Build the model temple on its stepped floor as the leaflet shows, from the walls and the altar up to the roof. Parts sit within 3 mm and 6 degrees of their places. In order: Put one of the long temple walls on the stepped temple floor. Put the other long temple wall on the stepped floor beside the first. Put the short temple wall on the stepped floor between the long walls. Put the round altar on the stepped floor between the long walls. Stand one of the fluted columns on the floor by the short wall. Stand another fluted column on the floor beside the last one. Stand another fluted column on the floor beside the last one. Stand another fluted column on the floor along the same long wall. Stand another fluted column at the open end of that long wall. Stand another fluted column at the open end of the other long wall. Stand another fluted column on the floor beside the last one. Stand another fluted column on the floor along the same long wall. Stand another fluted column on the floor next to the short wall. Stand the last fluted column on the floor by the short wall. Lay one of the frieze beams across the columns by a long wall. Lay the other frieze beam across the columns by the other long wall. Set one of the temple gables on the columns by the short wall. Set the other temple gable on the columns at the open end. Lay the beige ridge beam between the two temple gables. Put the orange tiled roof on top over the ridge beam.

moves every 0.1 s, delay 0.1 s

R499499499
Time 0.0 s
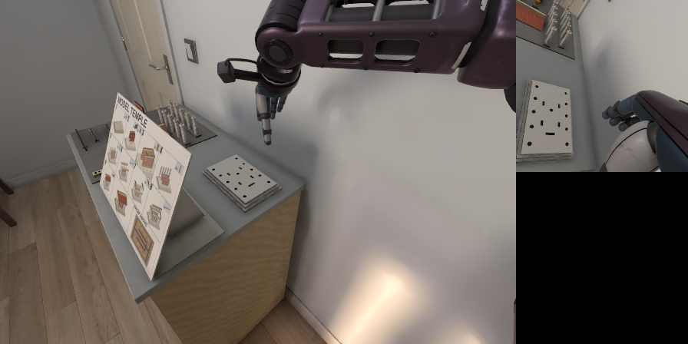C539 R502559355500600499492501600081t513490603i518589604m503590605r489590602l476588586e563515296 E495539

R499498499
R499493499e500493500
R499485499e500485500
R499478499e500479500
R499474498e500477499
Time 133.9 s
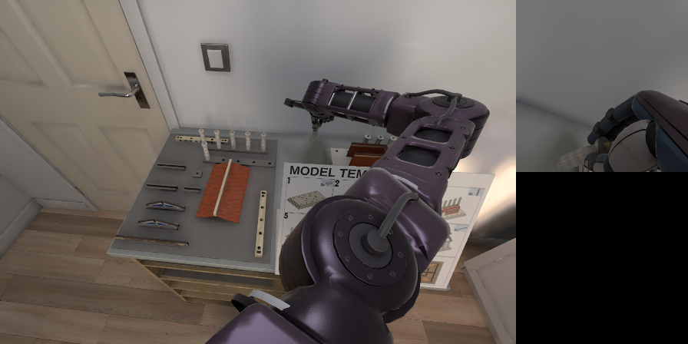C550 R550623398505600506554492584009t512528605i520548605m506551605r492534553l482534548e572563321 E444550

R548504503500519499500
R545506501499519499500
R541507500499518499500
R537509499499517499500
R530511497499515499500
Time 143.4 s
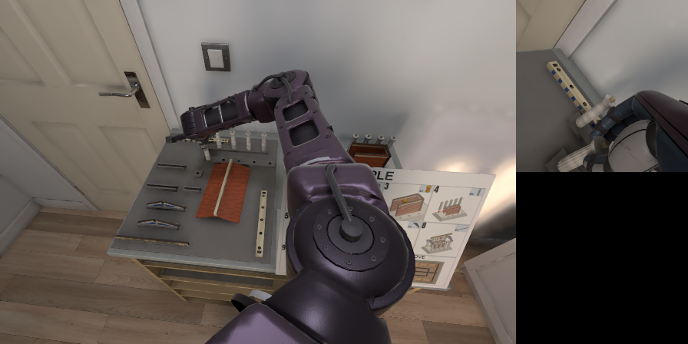C550 R454638391502600507485493599011t513528605i520552606m505551605r492534556l482533550e515565345 E444550

Rt500502499i500498499m500499499
Rt500504498m500499499r500500499l501500499
Rr500500498l501500498
hold
R500496499r500500498
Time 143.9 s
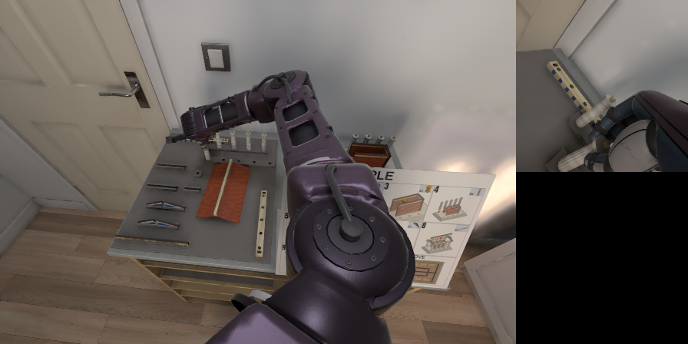C550 R454638391502600507485493599009t513529604i520550605m505550605r492534554l482533549e514565345 E444550

R500490499l500501499
R506483499500501500500t500502500
R516479500500502500500e518488501
R530479501501503500500e529487500
R543483502501505500500t501503499
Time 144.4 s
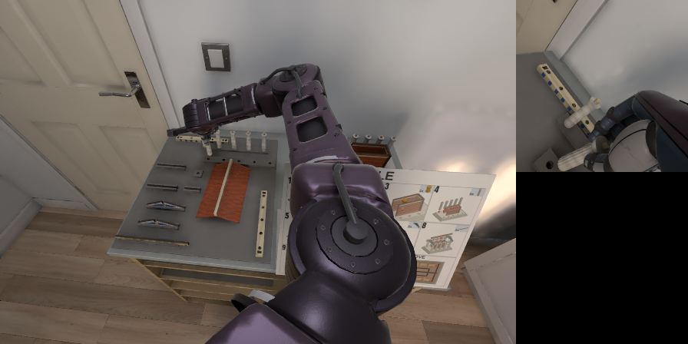C550 R458631391502600507487493599010t513528605i520550605m505550605r492534553l482533548e518563345 E444550

R552487501500505500500
R555491500500505500500
R555494498500505500500
R554497497499506500500
R554499497499506500500
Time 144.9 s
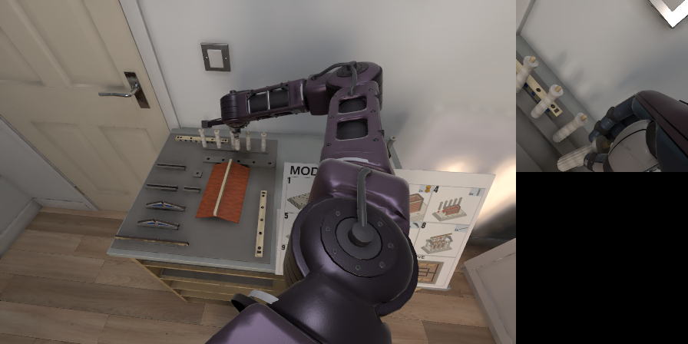C550 R484626392503600508496492600009t513529604i520550605m505550605r492534553l482533548e541560341 E444550

R555500497499506500500
R555500498499506500500
R555501498499507500500
R554502499499507500500e532501476
R555502500499507499500e529504476
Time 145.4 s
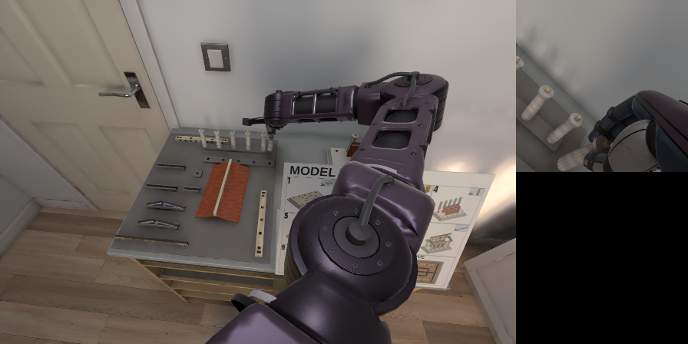C550 R513627391503600506507494600009t513529604i520550605m505550605r492534553l482533548e561560331 E444550

R554501501499507499500e526502477
R554501502499507499500
R554501504499507500500
R554501506500508500500
R554502507501509499500
